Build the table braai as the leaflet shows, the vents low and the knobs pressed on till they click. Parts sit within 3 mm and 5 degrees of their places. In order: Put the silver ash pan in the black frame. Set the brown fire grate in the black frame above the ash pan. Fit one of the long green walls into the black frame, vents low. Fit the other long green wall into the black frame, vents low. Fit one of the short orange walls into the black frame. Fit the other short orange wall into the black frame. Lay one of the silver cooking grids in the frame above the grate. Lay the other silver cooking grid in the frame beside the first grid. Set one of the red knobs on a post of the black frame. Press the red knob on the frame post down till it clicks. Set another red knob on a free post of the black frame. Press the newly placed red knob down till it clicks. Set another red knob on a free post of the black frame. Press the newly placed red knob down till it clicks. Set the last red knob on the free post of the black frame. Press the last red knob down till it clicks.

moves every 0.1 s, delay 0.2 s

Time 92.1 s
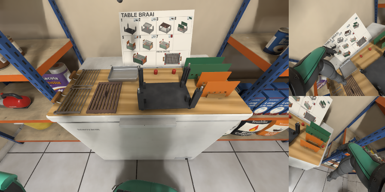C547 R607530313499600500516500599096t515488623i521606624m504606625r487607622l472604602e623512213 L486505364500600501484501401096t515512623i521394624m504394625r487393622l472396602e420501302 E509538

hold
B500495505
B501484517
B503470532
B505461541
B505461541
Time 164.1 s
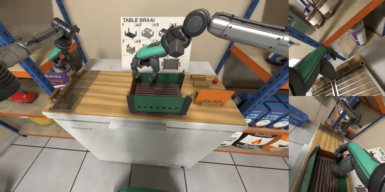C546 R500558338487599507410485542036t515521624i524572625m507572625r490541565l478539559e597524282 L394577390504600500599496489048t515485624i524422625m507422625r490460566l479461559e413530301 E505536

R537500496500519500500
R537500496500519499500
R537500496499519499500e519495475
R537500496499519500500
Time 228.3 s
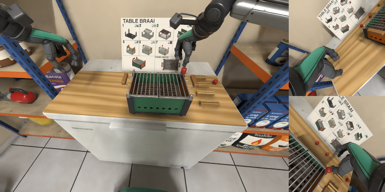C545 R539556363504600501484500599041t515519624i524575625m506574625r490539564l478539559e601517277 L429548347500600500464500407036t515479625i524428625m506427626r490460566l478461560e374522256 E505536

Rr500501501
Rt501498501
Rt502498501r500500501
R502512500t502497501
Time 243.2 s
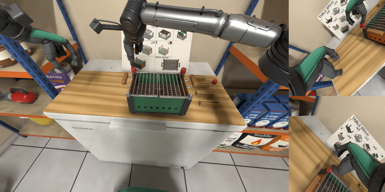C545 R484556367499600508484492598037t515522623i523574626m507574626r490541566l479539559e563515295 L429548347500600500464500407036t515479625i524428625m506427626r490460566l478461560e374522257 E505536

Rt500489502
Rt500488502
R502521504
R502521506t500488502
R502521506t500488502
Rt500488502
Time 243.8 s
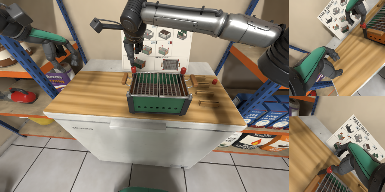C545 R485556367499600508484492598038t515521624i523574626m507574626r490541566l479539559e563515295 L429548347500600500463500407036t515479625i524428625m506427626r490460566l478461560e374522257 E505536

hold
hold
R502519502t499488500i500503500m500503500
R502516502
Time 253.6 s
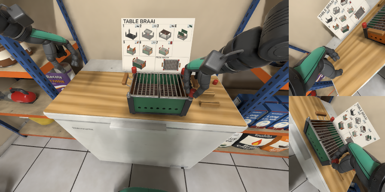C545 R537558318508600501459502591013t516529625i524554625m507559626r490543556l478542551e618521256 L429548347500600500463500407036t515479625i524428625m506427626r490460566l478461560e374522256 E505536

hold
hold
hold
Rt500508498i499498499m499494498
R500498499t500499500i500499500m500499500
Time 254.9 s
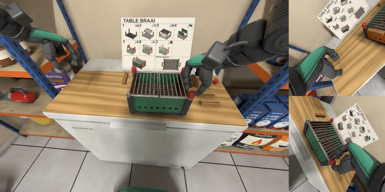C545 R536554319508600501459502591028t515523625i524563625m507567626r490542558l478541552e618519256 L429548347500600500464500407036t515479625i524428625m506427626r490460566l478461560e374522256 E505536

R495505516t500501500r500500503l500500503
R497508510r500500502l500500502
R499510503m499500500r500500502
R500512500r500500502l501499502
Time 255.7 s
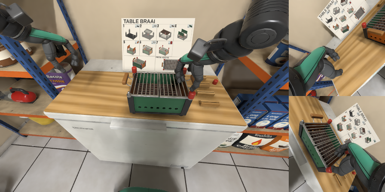C545 R534557326508600502459502591040t513519624i524574625m506574625r490541565l479539559e615520262 L429548347500600500464500407036t515479625i524428625m506427626r490460566l478461560e374522257 E505536

hold
R502514500t503500502
Rt503497502i500503500m500503500
R502510501t504496502
R504506502t504495501
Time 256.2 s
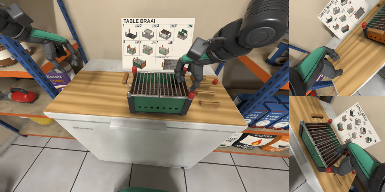C545 R534556326508600501459503591040t513519624i524574625m506575625r490540566l479539559e615519263 L429548347500600500463500407036t515479625i524428625m506427626r490460566l478461560e374522257 E505536

R511499507t504495501
R520493513501501501500t503495501
R531490521502503502500t500497500
R539490527501503502500t498501499
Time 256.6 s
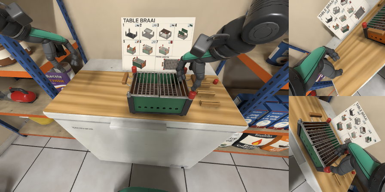C545 R537556327508600500459503591047t517516625i524577625m506577625r490540566l479539559e615519261 L429548347500600500464500407036t515479625i524428625m506427626r490460566l478461560e374522256 E505536

R544495532501503502500e506501489
R545501533500503502500
R544508533500503501500t499501500
R543515532500503501500
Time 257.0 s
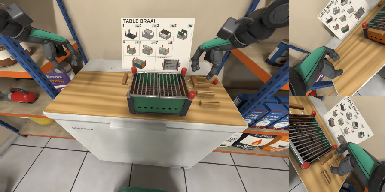C545 R553553340505600501463501593047t516516625i524577625m506577625r490540566l479539559e618521257 L429548347500600500464500407036t515479625i524428625m506427626r490460566l478461560e374522257 E505536

R542521531501504501500
R540526530501504502500
R540528529501503502500
R539528529501503501500
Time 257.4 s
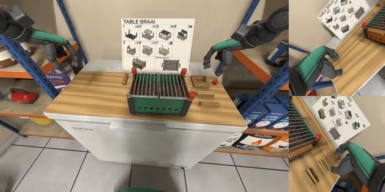C545 R571561353503600500468501595046t515516625i524577625m506577625r490540566l479539559e618525257 L429548347500600500464500407036t515479625i524428625m506427626r490460566l478461560e374522256 E505536

R537528528501503501500
R533527525501503501500e494507511
R526524519e494505511
R517519513500502500500
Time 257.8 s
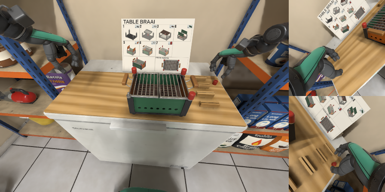C545 R588573365500600500472500596046t515516625i524577625m506577625r490540566l479539559e617529260 L429548347500600500464500407036t515479625i524428625m506427626r490460566l478461560e374522256 E505536

R507513506
R502508502
hold
hold
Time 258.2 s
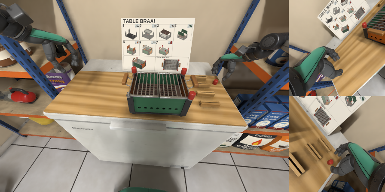C545 R594580370500600500474500597046t515516625i524577625m506577625r490540566l479539559e614531264 L429548347500600500464500407036t515479625i524428625m506427626r490460566l478461560e374522256 E505536

hold
hold
R499503499t500503500i500497500m500497500
R498508498t500505500i500495500m500495500
R498514498t500505500i500495500m500495500
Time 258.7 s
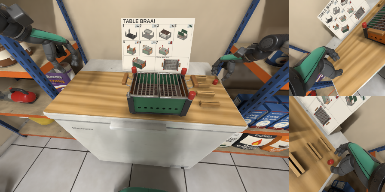C545 R594580370500600500474500597046t515516625i524577625m506577625r490540566l479539559e614531264 L429548347500600500464500407036t515479625i524428625m506427626r490460566l478461560e374522256 E505536

R499517498500499500500t500505500i500495500m500495500
R500514499t500505500i500495500m500495500
R500508500t500505500i500495500m500495500
R500504500t500505500i500495500m500495500
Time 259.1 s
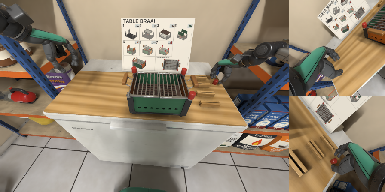C545 R593587369500600500473500596034t515522625i524571625m506571625r490540566l479539559e615533263 L429548347500600500463500407036t515479625i524428625m506427626r490460566l478461560e374522256 E505536

Rt500505500i500495500m500495500
Rt500505500i500495500m500495500
Rt500505500i500495500m500495500
Rt500505500i500495500m500495500
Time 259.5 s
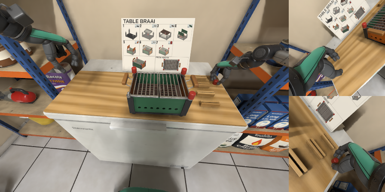C545 R594588369500600500474500596021t515528625i524564625m506565625r490540566l479539559e614534263 L429548347500600500464500407036t515479625i524428625m506427626r490460566l478461560e374522256 E505536

Rt499500500i500495500m500499500
Ri500494500
Rt500504499i500499500m500498499
Rt501513497i499497499m500494498r500500499l500500499
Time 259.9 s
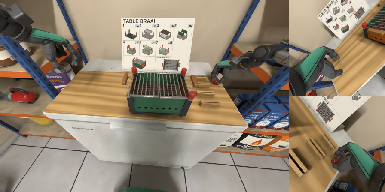C545 R594588369500600500474500596017t515529625i524559626m506562626r490540566l479539559e614534263 L429548347500600500464500407036t515479625i524428625m506427626r490460566l478461560e374522256 E505536

Rt502519495i498496498m500491497r500500497l501500497
Ri498494497
Ri499493497m500490496r500500497l501501497
Rr500500497l501500497
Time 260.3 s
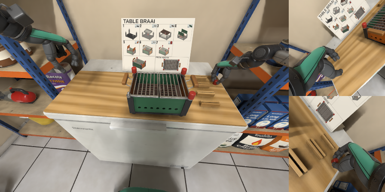C545 R594588369500600500474500596013t515532625i523558626m506562626r490540564l479539558e614534263 L429548347500600500464500407036t515479625i524428625m506427626r490460566l478461560e374522256 E505536

R499497499l500500498
R498493499r500500497l500500498
R492485496500499500500
R485478493500497500500r500501497l500501498
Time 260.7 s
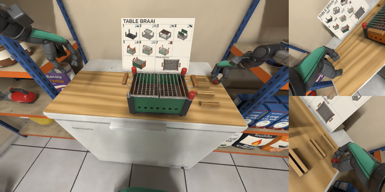C545 R593587369500600500473500596013t515532625i524557625m507562626r490540561l479539555e614534263 L429548347500600500464500407036t515479625i524428625m506427626r490460566l478461560e374522256 E505536

R475471489500494500500
R466466485500493501500
R461464483500492501500t502517494r500501498l500501499e502486497
R460464482500492500500t502519493m499489495
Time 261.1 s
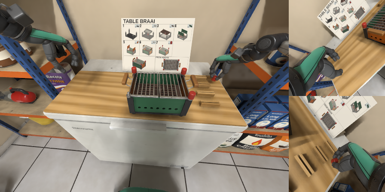C545 R585577366500600500468500595013t515532625i524557625m507562626r490541558l479540552e615532262 L429548347500600500464500407036t515479625i524428625m506427626r490460566l478461560e374522256 E505536

R460464482500491500500t502521492i498492497m499487494l500501499
R459464482500491501500i498491497r499502499l500501499
R458467482499491501500
R457471481499492501500t501518494i498493497m499488495
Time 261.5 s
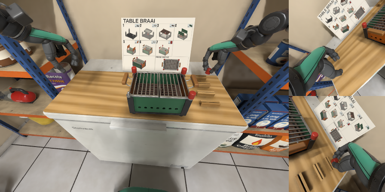C545 R568562358499600501456499590012t516533624i524557625m506562626r490542556l478541551e616526261 L429548347500600500464500407036t515479625i524428625m506427626r490460566l478461560e374522256 E505536

R454480480499492501500t501516495i498494498m500489496e494490507
R452488479500491501500t501515496m500490496e493490508
R449495478500491501500
R449499477500491501500
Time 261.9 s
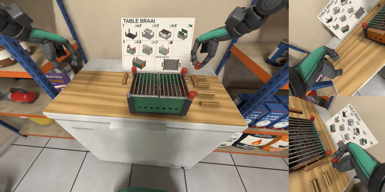C545 R549551350499600500446499584013t516532625i524558625m506562626r490543556l478542551e614522264 L429548347500600500464500407036t515479625i524428625m506427626r490460566l478461560e374522256 E505536

R448500477500491501500t501516495i499494498
R448499477499492500500
R448499477499492500500e482492518
R448500477500491501500e480492518
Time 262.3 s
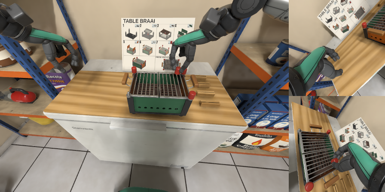C545 R527551340498600500435498576013t516532625i524558625m506562626r490543556l478542551e609520269 L429548347500600500464500407036t515479625i524428625m506427626r490460566l478461560e374522256 E505536

R448500476500491501500e478494519
R448500476500492501500e476494519
R450500478500492501500e473493519
R454501480500493501500
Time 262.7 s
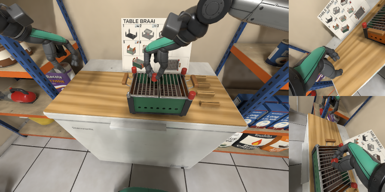C545 R504551330498600499426499567013t516532625i524558625m506562626r490543556l478542551e601517277 L429548347500600500464500407036t515479625i524428625m506427626r490460566l478461560e374521256 E505536

R465504484500494501500
R476505489500496501500
R488506494
R496505498500499500500
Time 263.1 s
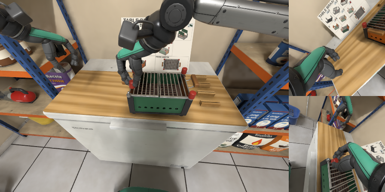C545 R487552323497600499420498560013t516532625i524558625m506562626r490543556l478542551e590515285 L429548347500600500464500407036t515479625i524428625m506427626r490460566l478461560e374522256 E505536

hold
hold
hold
R500500500
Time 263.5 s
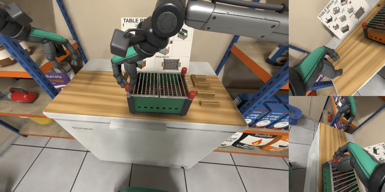C545 R485553322497600499419498559013t516532625i524558625m506562626r490543556l478542551e588515286 L429548347500600500464500407036t515479625i524428625m506427626r490460566l478461560e374522256 E505536

R500501500501500499500
R499501499502500499500
R499501499502500498500
R499501499502500498500
R499502499502500498500
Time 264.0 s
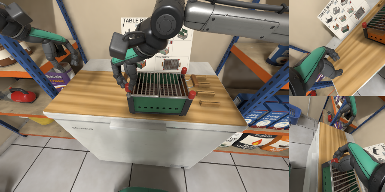C545 R484554322498600501419498558013t516532625i524558625m506562626r490543556l478542551e587515286 L429548347500600500464500407036t515479625i524428625m506427626r490460566l478461560e374522256 E505536

R499504499
R499506500501500499500
R499508500
R500508499
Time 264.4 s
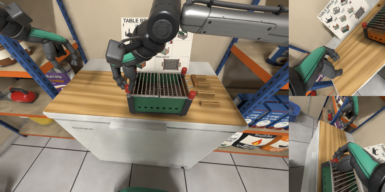C545 R484555322501600503419499559013t516532625i524558625m506562626r490543556l478542551e587515287 L429548347500600500464500407036t515479625i524428625m506427626r490460566l478461560e374522256 E505536

R501508499t500516495m499489495
R500506501t500515495i499495498
hold
R500500500
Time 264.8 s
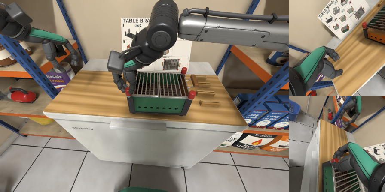C545 R484558322501600503419499558013t516532625i524558625m506562626r490543556l478542551e587516287 L429548347500600500464500407036t515479625i524428625m506427626r490460566l478461560e374522256 E505536

Rt500518494i499494498
Rt500516495i499495499m500490496
hold
hold
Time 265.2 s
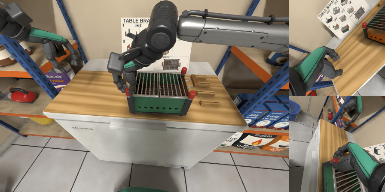C545 R484559322501600503419499558013t516532625i524557625m506562626r490543556l478542551e586516287 L429548347500600500464500407036t515479625i524428625m506427626r490460566l478461560e374522256 E505536

Rt500508498i499497499m500495498
R500498500t501500500i500500499m500499500
Rt500499500i500501500m500501500
R500497500t500499500i500502500m500502500
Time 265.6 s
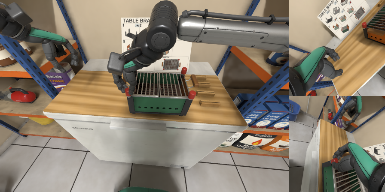C545 R484559322501600503419499559013t516532625i524558626m506562626r490543556l478542551e586516287 L429548347500600500464500407036t515479625i524428625m506427626r490460566l478461560e374522256 E505536

R500493500t500499500i500502500
R500489500t500498500i500503500m500503500
R498487501t499493499i500510500m500507499r500498504l501499503
R495488503t499489499i500514500m500511499r500499503l500499503
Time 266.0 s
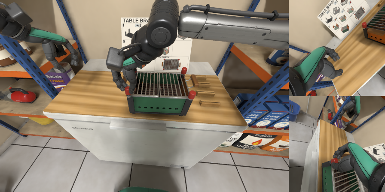C545 R484556322501600503419499559018t516530625i524560625m506564626r490543556l478542551e586516287 L429548347500600500464500407036t515479625i524428625m506427626r490460566l478461560e374522256 E505536

R490494509t499491499m500508499r500498507l501498506e488494504
R486501513r500500504l500499504
R487506511t500499500r500500504l500500503
R492508506r500500502l500500502
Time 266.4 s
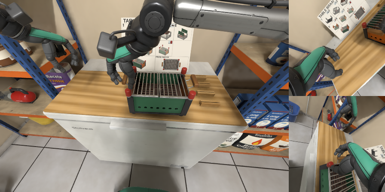C545 R481553325501600503419499558039t515520624i524573625m506574625r490541561l478540555e583514288 L429548347500600500464500407036t515479625i524428625m506427626r490460566l478461560e374522256 E505536

R497510502r500500502
R500512500
R501513500r500499501l501500501
R501515500r500499501
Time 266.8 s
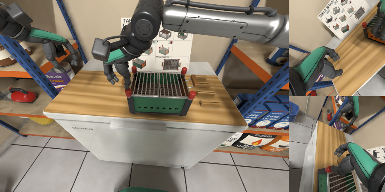C545 R478556327501600503419499558040t515519624i524574625m506575625r490542564l478540558e580515290 L429548347500600500464500407036t515479625i524428625m506427626r490460566l478461560e374522256 E505536

hold
Rt501499501r500499501l500499501
R501514502t502498502
hold
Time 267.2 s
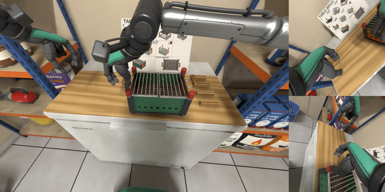C545 R478556327501600503419500558039t514520623i524574625m506575625r490541565l479540559e579515291 L429548347500600500464500407036t515479625i524428625m506427626r490460566l478461560e374522257 E505536

Rt501499501i499498500m500498500
R502511501t501503500i499497499m500497499
R504506501t502519496i499490498m500490497r500501498l501501498
R512498502501502501500t504533490i498483496m500484495r500500497l501501497
R522489503501505502500t504537486i498482495m499484494
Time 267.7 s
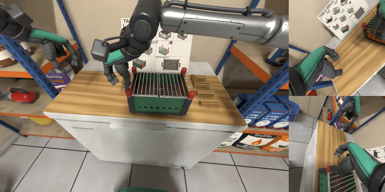C545 R478556327502600502419500558037t514521624i524573625m506573625r490540566l478539560e579515291 L429548347500600500464500407036t515479625i524428625m506427626r490460566l478461560e374522257 E505536

R535482501501507502500t499485504i501508502m500508503r500500502l500500501e530493484
R547483500500509501500r500500502e538494478
R554487500500511500500r500500502e541498474
R557492501499511500500r500500501l500500501e539502472
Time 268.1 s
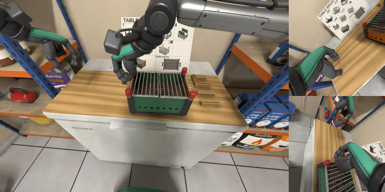C546 R487552327501600503423499563000t517548617i522560622m506559621r490540564l479540557e587514286 L429548347500600500464500407036t515479625i524428625m506427626r490460566l478461560e374522256 E505536

R557497502499511500500e537505470
R557499502499511500500e536506467
R558499501499511500500
R558500501499511500500
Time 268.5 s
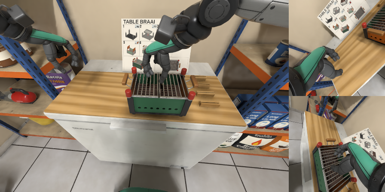C545 R511550328501600502434499575036t515521625i524572625m506572625r490540566l478539559e604515274 L429548347500600500463500407036t515479625i524428625m506427626r490460566l478461560e374522256 E505536

R558499501500511500500
R558500501499511500500
R557500501499511500500e518507465
R557500502499511500500e515506466
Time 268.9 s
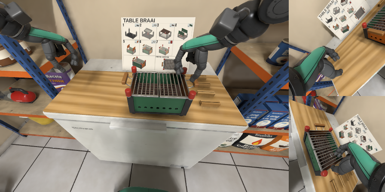C545 R535549328500600502447498585037t515521625i524572625m506573625r490540566l478539559e616519258 L429547347500600500463500407036t515479625i524428625m506427626r490460566l478461560e374522256 E505536

R557500502500511499500e512506468
R558501501500511499500
R558500501500511500500
R557500501499511500500
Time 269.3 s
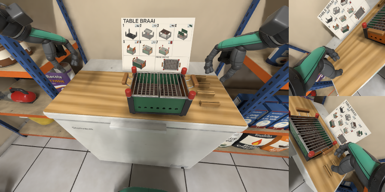C545 R560549328500600501462499592037t515521625i524572625m506573625r490540566l478539559e623522243 L429548347500600500463500407036t515479625i524428625m506427626r490460566l478461560e374522256 E505536

R553500501499510500500
R548500502500509500500
R536500501500507500500
R523500501500505500500
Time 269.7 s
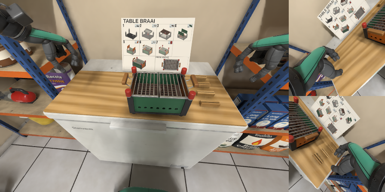C545 R584549329500600501477499597037t515521625i524572625m506573625r490540566l478539559e626526232 L429548347500600500464500407036t515479625i524428625m506427626r490460566l478461560e374522256 E505536

R510499500
hold
hold
R500500500
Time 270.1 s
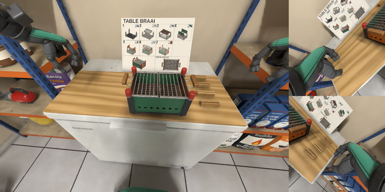C545 R595549329499600501484499599037t515521625i524572625m506573625r490540566l478539559e626527229 L429548347500600500464500407036t515479625i524428625m506427626r490460566l478461560e374522256 E505536

hold
hold
hold
hold
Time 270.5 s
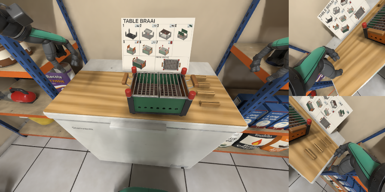C545 R595549329499600501484499599037t515521625i524572625m506573625r490540566l478539559e626527228 L429548347500600500464500407036t515479625i524428625m506427626r490460566l478461560e374522256 E505536

hold
hold
hold
hold
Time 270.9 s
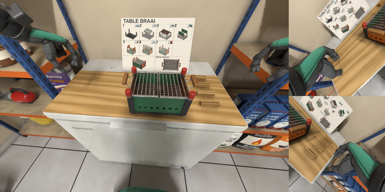C545 R595549329499600501484499599037t515521625i524572625m506573625r490540566l478539559e626527228 L429548347500600500463500407036t515479625i524428625m506427626r490460566l478461560e374522256 E505536

done
